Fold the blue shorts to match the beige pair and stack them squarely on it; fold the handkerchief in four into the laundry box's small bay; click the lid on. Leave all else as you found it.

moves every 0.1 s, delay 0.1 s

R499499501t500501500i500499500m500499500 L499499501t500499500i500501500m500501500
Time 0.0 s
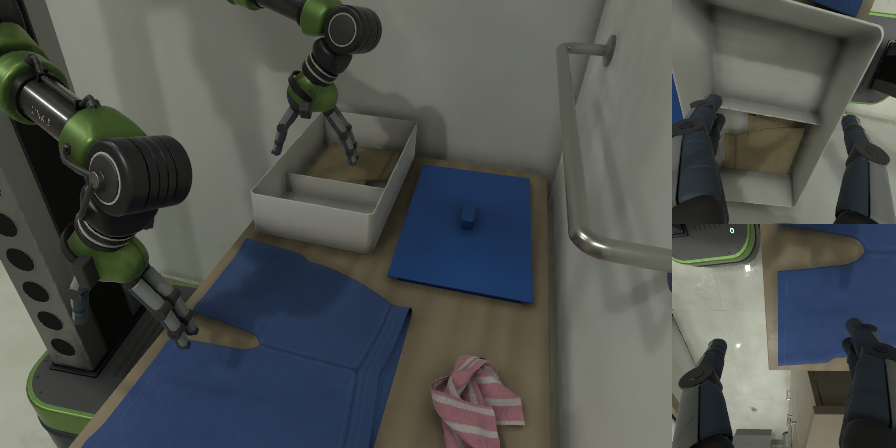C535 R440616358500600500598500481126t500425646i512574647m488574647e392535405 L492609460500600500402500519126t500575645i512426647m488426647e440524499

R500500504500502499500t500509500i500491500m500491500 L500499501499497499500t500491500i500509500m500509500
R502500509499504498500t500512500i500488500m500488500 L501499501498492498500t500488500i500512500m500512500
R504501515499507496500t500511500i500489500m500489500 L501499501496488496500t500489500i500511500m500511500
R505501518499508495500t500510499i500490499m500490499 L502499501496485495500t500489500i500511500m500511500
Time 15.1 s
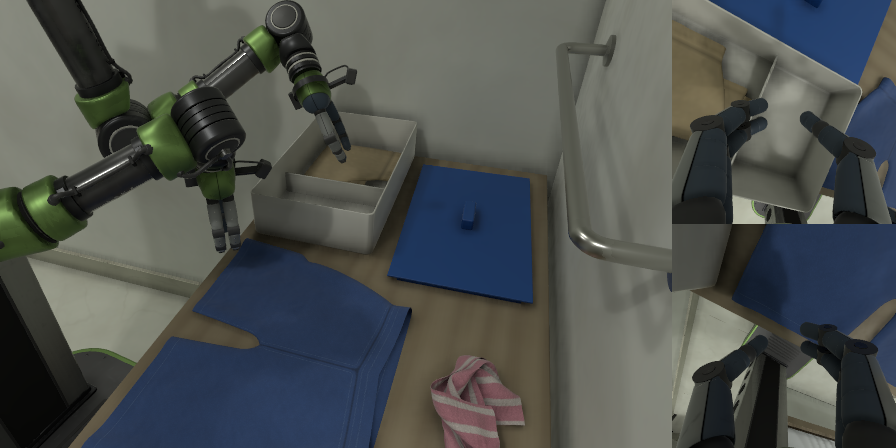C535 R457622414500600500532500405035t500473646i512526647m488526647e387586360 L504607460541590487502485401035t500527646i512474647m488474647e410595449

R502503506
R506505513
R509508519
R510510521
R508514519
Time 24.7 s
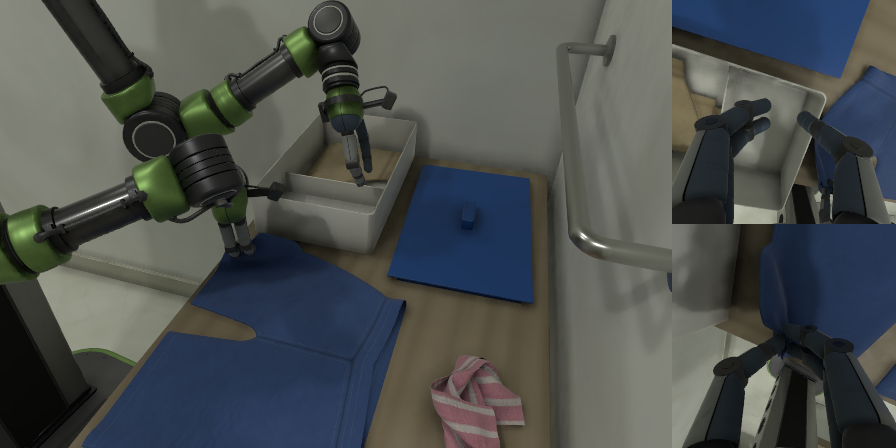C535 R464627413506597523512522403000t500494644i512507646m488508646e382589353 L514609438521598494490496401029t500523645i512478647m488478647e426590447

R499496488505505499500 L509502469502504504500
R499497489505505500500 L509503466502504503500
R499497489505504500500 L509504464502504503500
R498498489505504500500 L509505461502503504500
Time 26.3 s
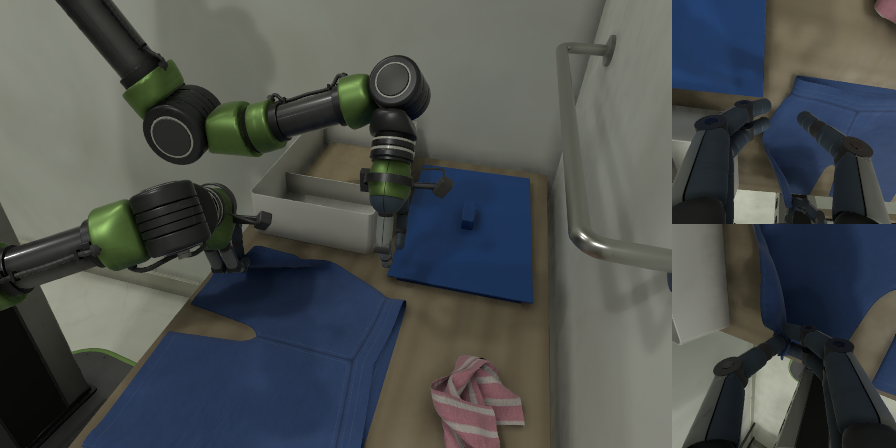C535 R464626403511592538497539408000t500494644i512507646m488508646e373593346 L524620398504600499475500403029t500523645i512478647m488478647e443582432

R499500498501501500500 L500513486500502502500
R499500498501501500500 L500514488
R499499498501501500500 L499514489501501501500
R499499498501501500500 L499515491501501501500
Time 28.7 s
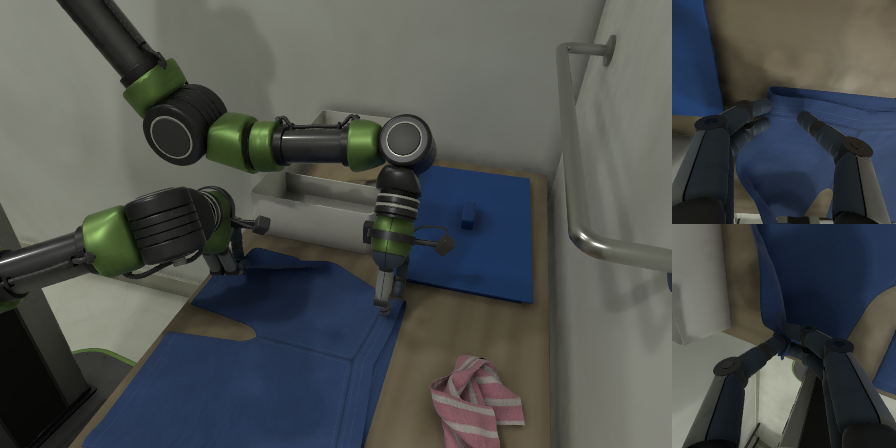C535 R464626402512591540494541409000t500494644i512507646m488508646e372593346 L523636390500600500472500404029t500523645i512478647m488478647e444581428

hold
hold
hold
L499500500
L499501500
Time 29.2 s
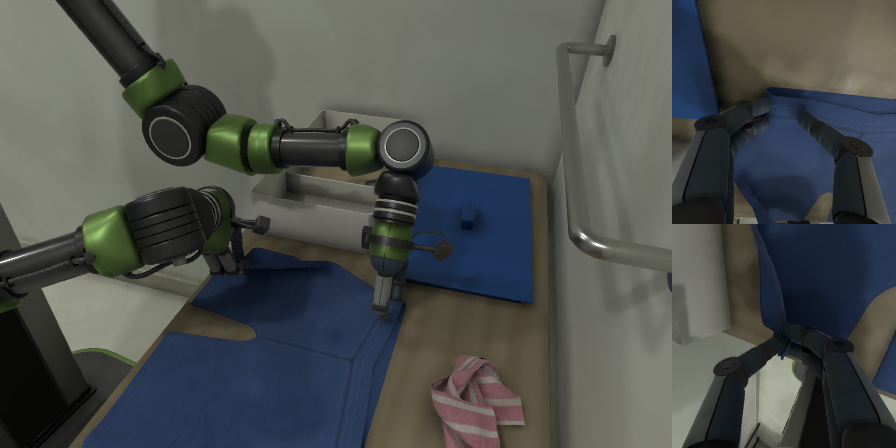C535 R464626402512591540494541409000t500494644i512507646m488508646e372593346 L523637390500600500472500404029t500523645i512478647m488478647e444581428

L499502500
L499503499
L499503499
L499503499
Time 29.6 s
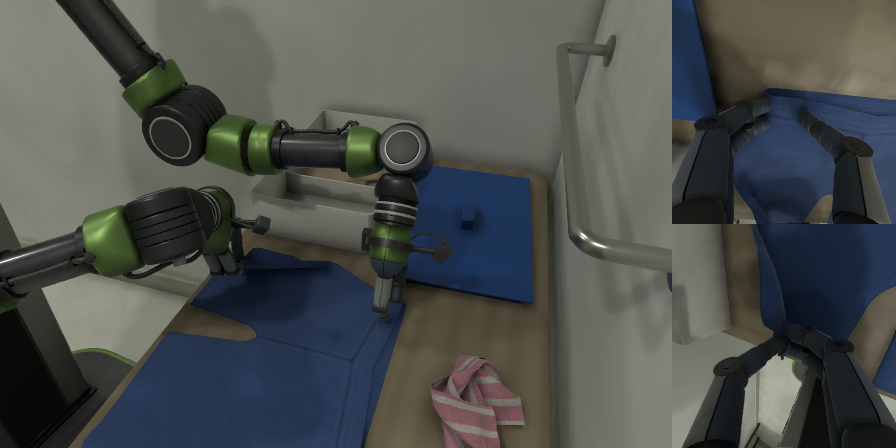C535 R464626402512591540494541409000t500494644i512507646m488508646e372593346 L523638390500600500472500404029t500523645i512478647m488478647e444581428

L499503500
L499503500
hold
hold
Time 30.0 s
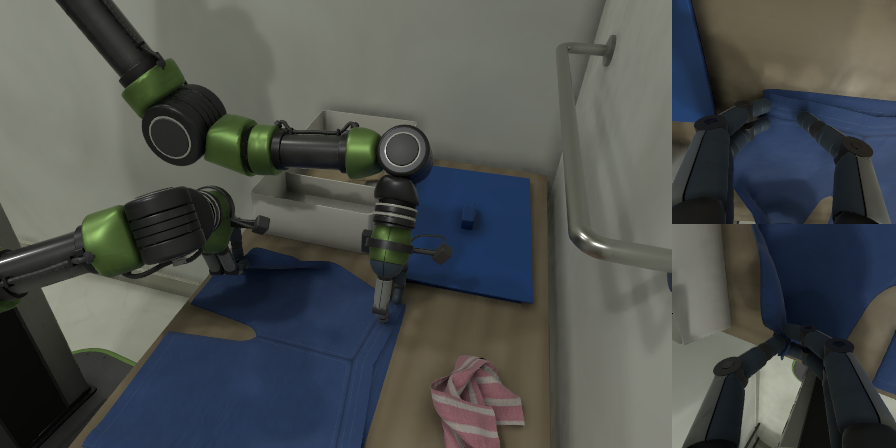C535 R464626402512591540494541409000t500494644i512507646m488508646e372593346 L523638390500600500472500404028t500523645i512478647m488478646e444581428

Lt500501501
L499502500
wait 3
Lt500495500i500505500m500504500
hold
Lt500495500i500505500m500505500
Lt500495500i500505500m500505500
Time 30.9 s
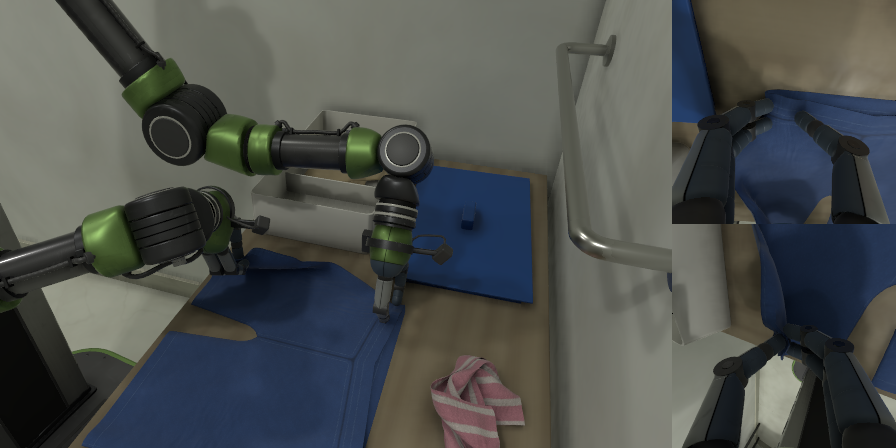C535 R464626402512591540494541409000t500494644i512507646m488508646e372593346 L523638389500600500472500404021t500520645i512481647m488481646e444581428

Lt500495500i500505500
Lt500495500i500505500m500505500
Lt500495500i500505500m500505500
L499501501t500495500i500505500m500505500
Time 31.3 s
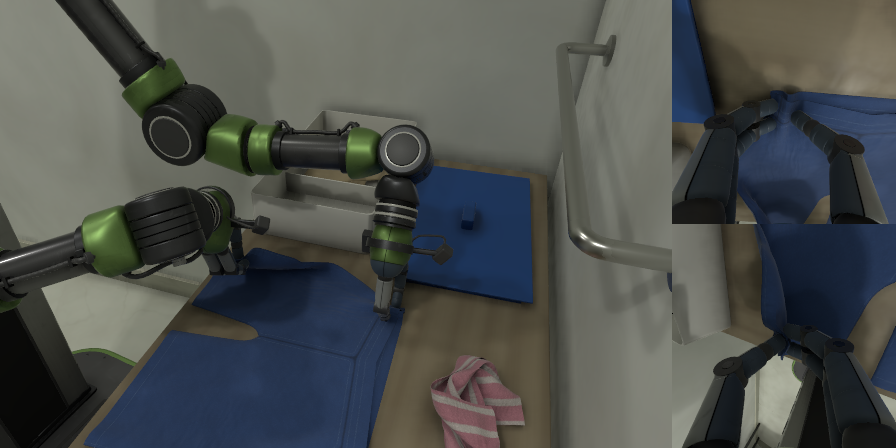C535 R464626402512591540494541409000t500494644i512507646m488508646e372593346 L523638389500600500472500404012t500515646i512486647m488486647e444581428

L498502501t500495500i500505500m500505500
Lt500494500i500505500m500505500
Lt500494500i500506500m500505500
Lt500500499i500506500m500506500
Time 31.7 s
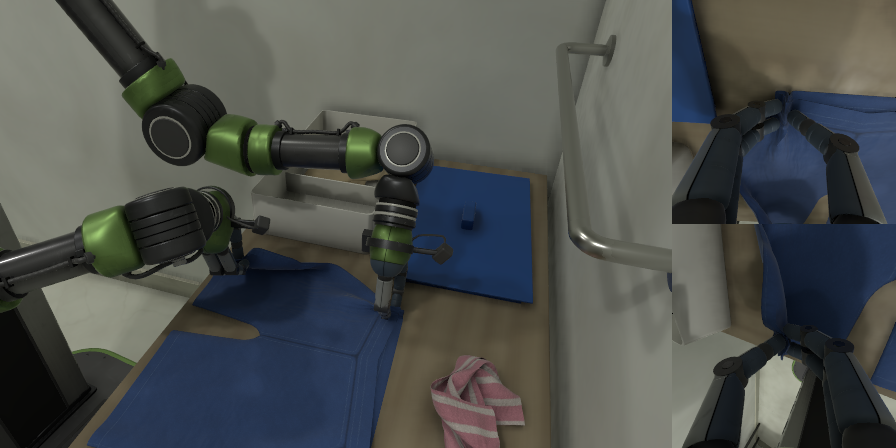C535 R464626402512591540494541409000t500494644i512507646m488508646e372593346 L523638389500600500472500404005t500512646i512490647m488489647e444581428

Li500507499m500507499
Lt500500499i500508499m500507499
L499502500i500508499m500507499
Lt500499500i500502499m500507499
Lt500493497i500507497m500506497
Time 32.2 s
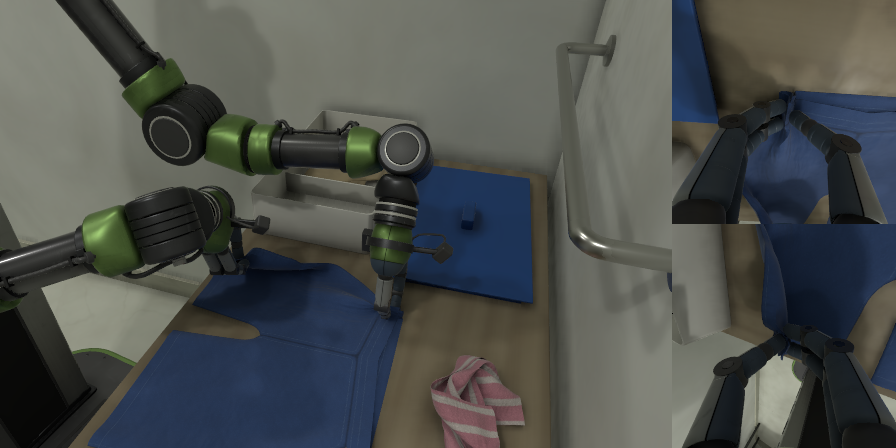C535 R464626402512591540494541409000t500494644i512507646m488508646e372593346 L523638390500600500472500404003t500515646i512495648m488494648e444581428

Lt500479490i500517491m500516492
Lt500468481i500527485m500524485
L498502500t500465478i500530482m500527483
L498502499
L497502498
L497502497
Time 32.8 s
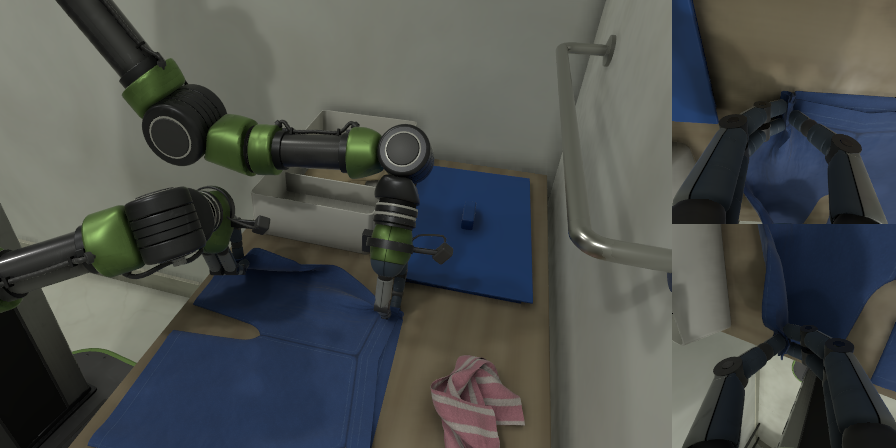C535 R464626402512591540494541409000t500494644i512507646m488508646e372593346 L523638389500600500472500404001t500513645i512495647m488495646e444581428

L497502496
L497502496
L497503495
L497503495
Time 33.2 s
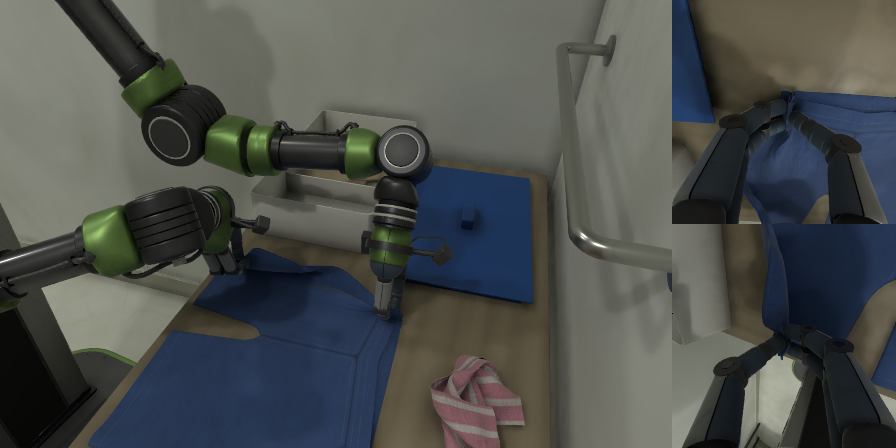C535 R464626402512591540494541409000t500494644i512507646m488508646e372593346 L523638388500600500472500404001t500513645i512495647m488495646e444581428

L496502495
L496502496
L496503496
L497503496
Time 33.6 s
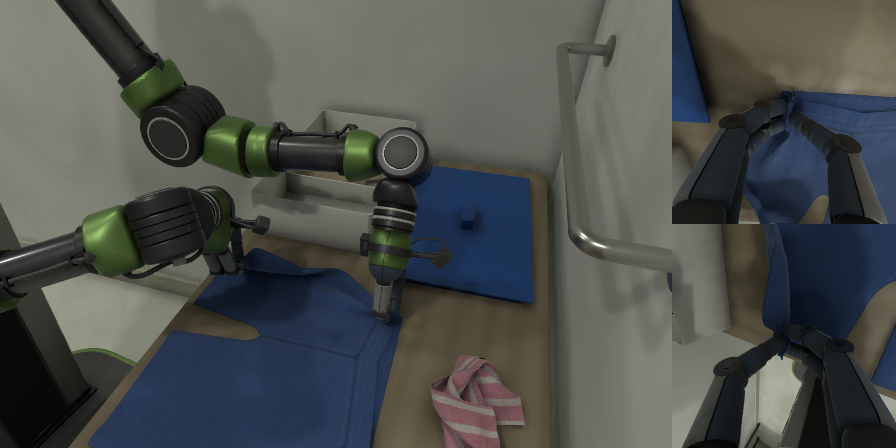C535 R464626402512591540494541409000t500494644i512507646m488508646e372593346 L523638387500600500472500404001t500513645i512495647m488495646e444581427

hold
hold
hold
R498496499501501500500 L498498499
R496491499 L498495498501501500500
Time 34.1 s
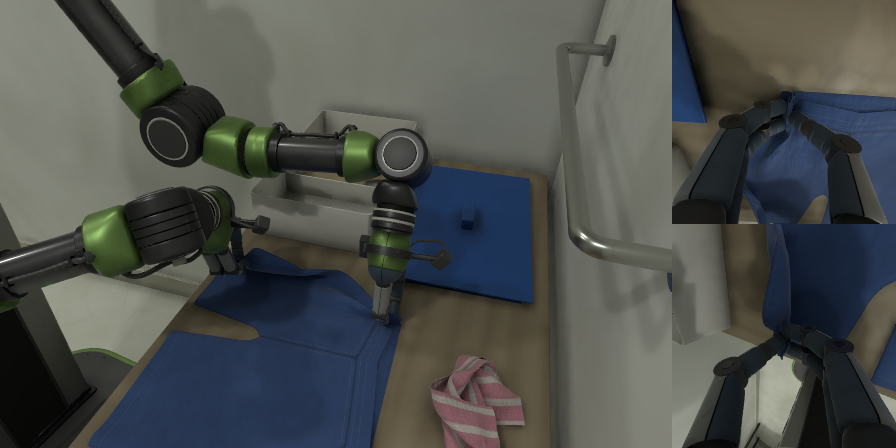C535 R464625402512591540494541409000t500494644i512507646m488508646e372593346 L522638386500600500472500404001t500513645i512495647m488495646e444581427

R494487498501502500500 L497491497
R493486498500503501500 L497487497502500500500
R492486498500503501500 L497485496
R492485497500503501500 L498485495502500500500
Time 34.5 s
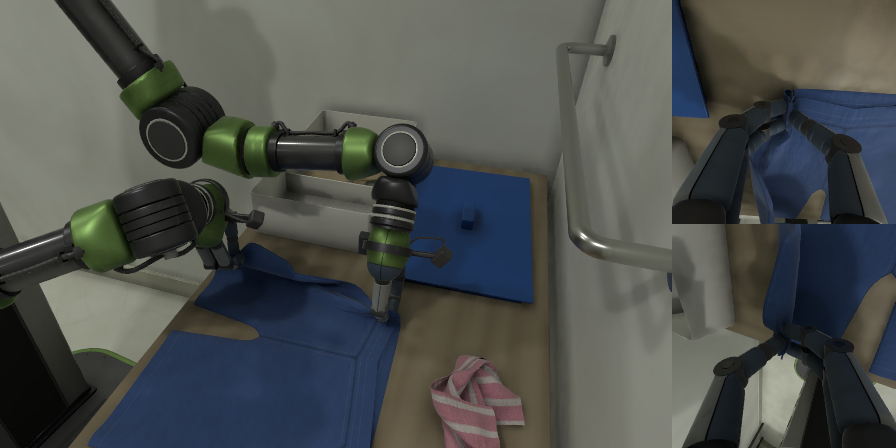C535 R462621401512591540491541409000t500494644i512507646m488508646e370594345 L522635385500600502472502404001t500513645i512495647m488496646e444581426

R492485496501503501500 L498486494
R492485494501504501500 L498486494502501499500
R492486494501504501500 L497487493
R492486493501504501500 L497487492502500499500
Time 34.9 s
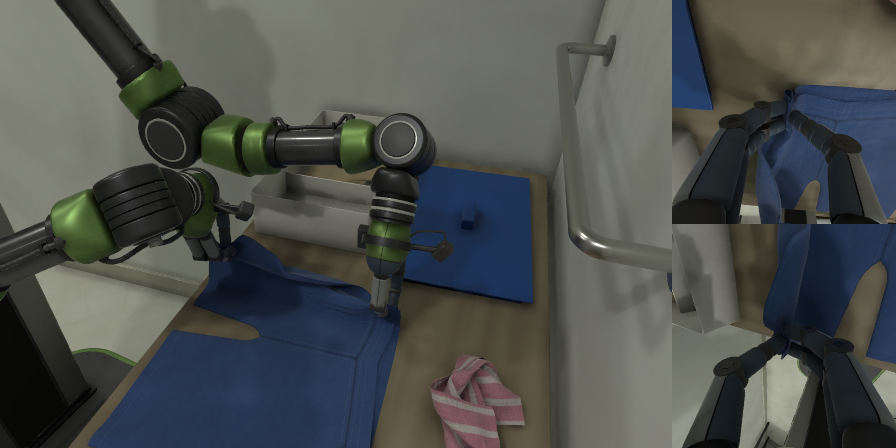C535 R459616400513591540487542410000t500494644i512507646m488508646e367594345 L521630383501600504471504404001t500513645i512495647m488495646e444580425

R491486492501504501500 L497488490503500499500
R491487490501505501500 L496489489504500499500
R491487487501506501500 L496489487504500499500
R491487484502506501500 L495489485504500499500
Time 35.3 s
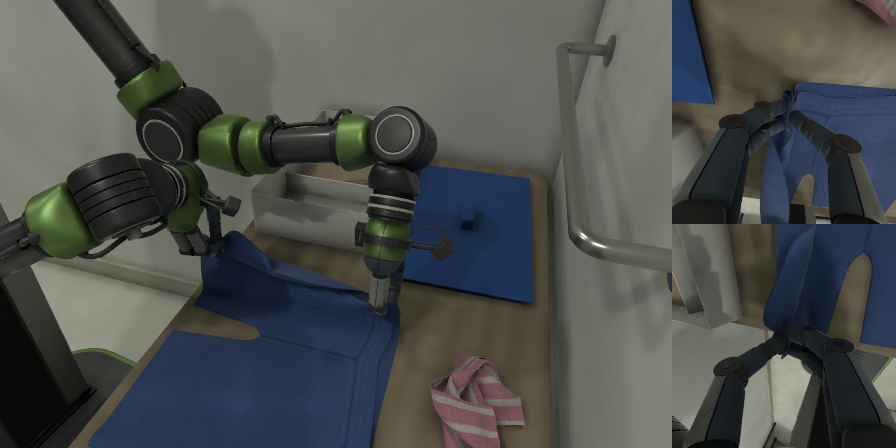C535 R457612396514590541481543412000t500494644i512507646m488508646e364595344 L521627380502600508471508405001t500513645i512495647m488495646e444580422

R490488481502506501500 L494490482504500498500
R489489480502506502500 L493491480505500498500
R489489478501507502500 L492492479505500498500
R489490477501507502500 L493492479505500498500
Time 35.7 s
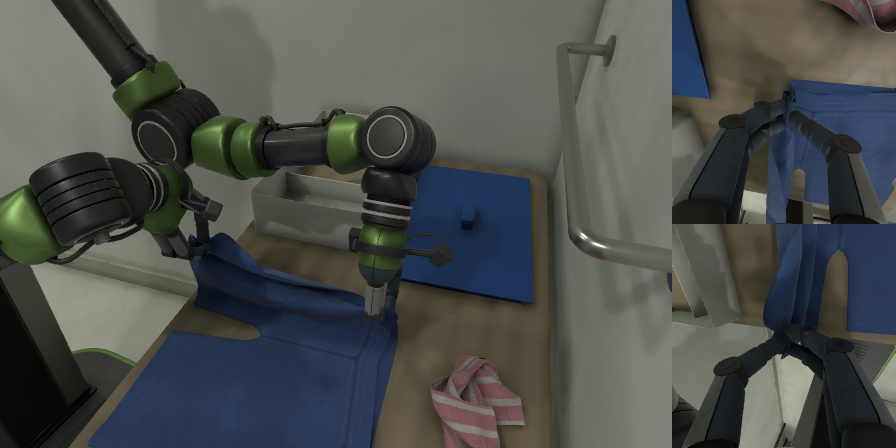C535 R454608390516590542474544414000t500494644i512507646m488508646e360595342 L519623373504599514471514405001t500513645i512495647m488495646e444578418

R489492476502507501500 L493494479505500498500
R489494476502507501500t500531479 L493495480504500498500
R489497476502507501500 L493497482504500499500
R490499476502507501500 L494498483504500499500
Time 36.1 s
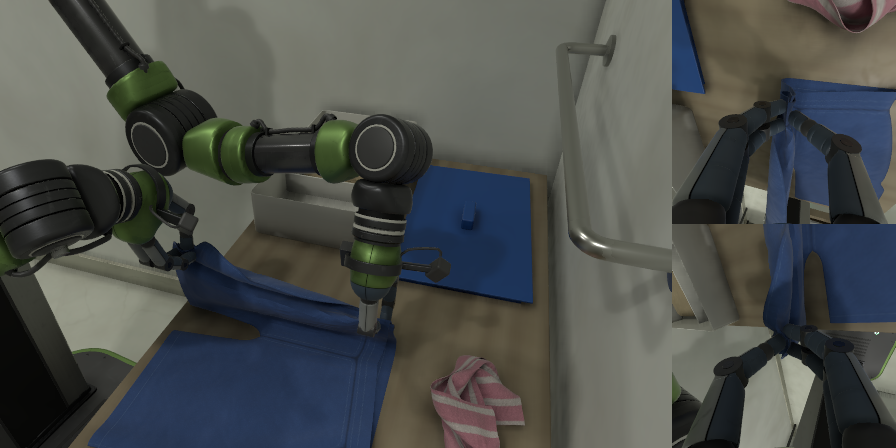C535 R451605381518589542466546418000t500494644i512507646m488508646e354596341 L517622366505598519472520406001t500513645i512495648m488495646e444577414

R490502476502507501500 L495500484504500499500
R490503476502507501500 L495501484503501498500
R490505476502506501500 L495502486503500498500
R490506476501506501500 L495502486503500498500
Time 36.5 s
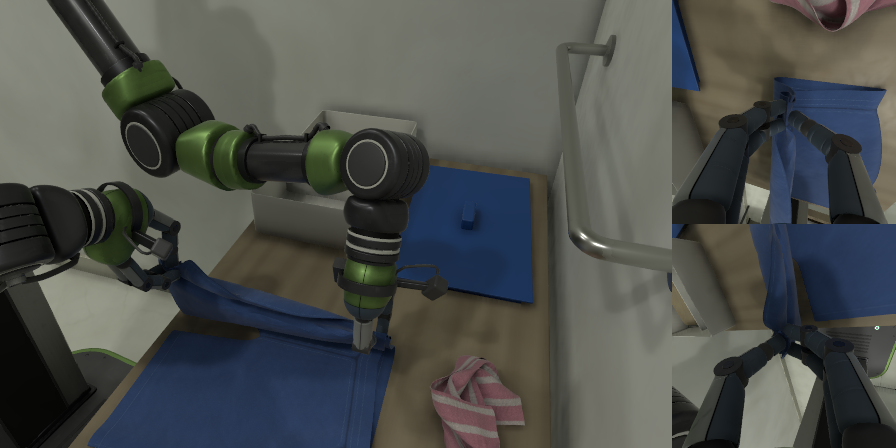C535 R448606372521588543459548422000t500494644i512507646m488508646e348596341 L515622361507597524472524407001t500513645i512495648m488495646e444575410

R490509475501506501500 L495503487503500499500
R491510476501507501500 L495504487503500499500
R491511476502506501500 L496504487503500499500
R491511477502506501500 L496504488504500499500
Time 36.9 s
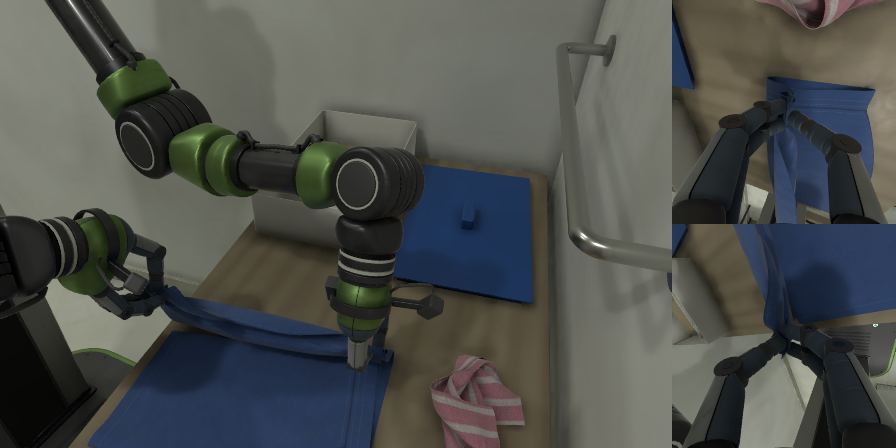C535 R445610363523587543452549427000t500495644i512507646m488508646e343596342 L514624356508596527472529408001t500513645i512494648m488495646e444574406

R491512478502506501500 L496505489504501499500
R492512480502506501500 L496505489503501498500
R493511481501506501500 L496505490503500498500
R493511482501506501500 L496505490
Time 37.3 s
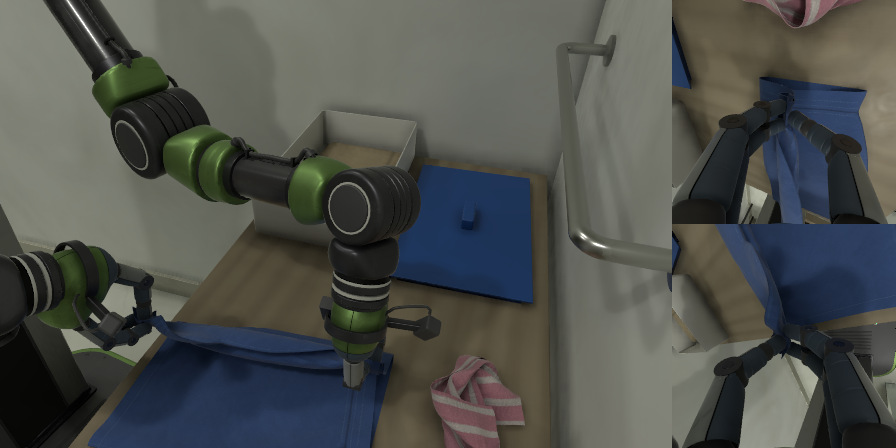C535 R443614356525586544447550432000t500495644i512507646m488508646e339596344 L513626352509594532472533410001t500513645i512494648m488495646e444572403

R493511483500506500500 L496505491502500499500
R494513485500505500500 L497505491502500499500
R494514486500505501500 L496505492502500499500
R495514487500505501500 L497505492502500499500
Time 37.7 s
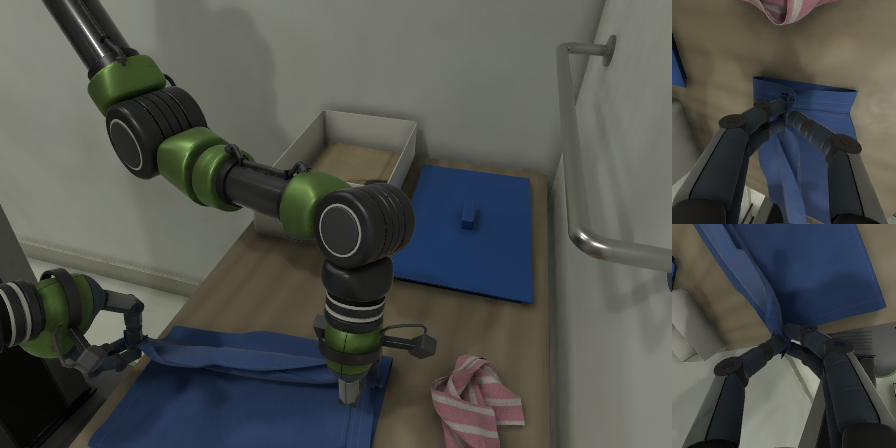C535 R441618350528586542442550436000t500495644i512507646m488508646e336595346 L512628349510593534473536411001t500513645i512494648m488495646e444570400

R495514487500505501500 L497506493502500499500
R495514488500504501500 L497506494502500499500
R495515489500504501500 L497506494502500499500
R495515491500504501500 L498506494
